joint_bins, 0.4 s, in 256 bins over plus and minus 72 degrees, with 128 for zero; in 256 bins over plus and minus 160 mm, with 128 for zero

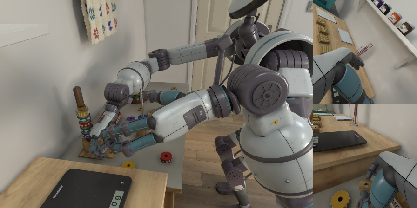R joints 111 4 -87 78 75 -46 43, 737 362 55, -28 33 -90, 77 64 0, 21, tips 24 29 134, 25 86 135, 9 54 85. L joints 36 49 48 130 57 -83 98, 592 562 378, 81 -51 -29, -47 -86 20, 119, tips 21 14 152, 30 -130 154, 6 -130 154. Torso joints 334. Camera 516 908 605, 5 -86 -50, -100 -5 -2

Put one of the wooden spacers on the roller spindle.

136 138 133 142 136 120 130 13 128 129 128 129 127 128 128 129 125 128 128 128 128 128 128 128 255 128 128 128 128 128 128 128 128 128 128
